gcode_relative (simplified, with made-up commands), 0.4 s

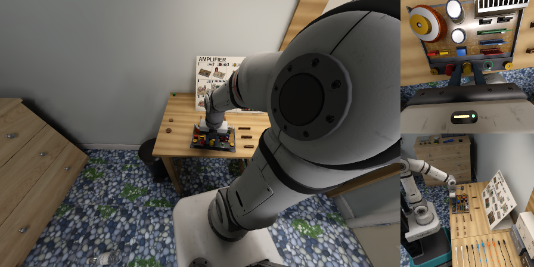R 347 -11 47, 0 0 -100, -36 -93 0, 28. Base. Head -14 50. Camera -2 132 552, 62 -15 -77, -24 -97 0

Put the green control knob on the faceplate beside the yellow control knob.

G91 G1 X0.0 Y0.0 Z14.9
